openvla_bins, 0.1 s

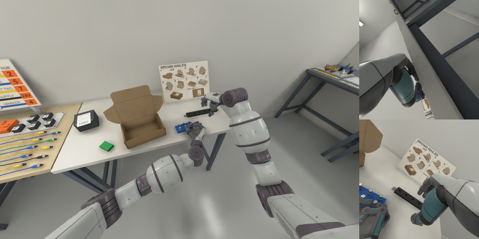R 183 -68 798, -7 55 83, -35 -79 50, 67, tips 22 14 153, 30 101 155, 6 102 155. L 75 28 810, -50 -62 60, -86 37 -34, 1, tips 25 -41 133, 27 -71 136, 9 -55 81. Base. Head -7 45. Camera 1482, 0 -71 -71

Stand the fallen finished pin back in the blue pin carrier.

128 128 128 128 128 128 144 128 128 128 128 128 128 128 128 128 128 128 128 128 128 128 11 127 129 128 127 127 128 128 128 128 128 128 128 128 128
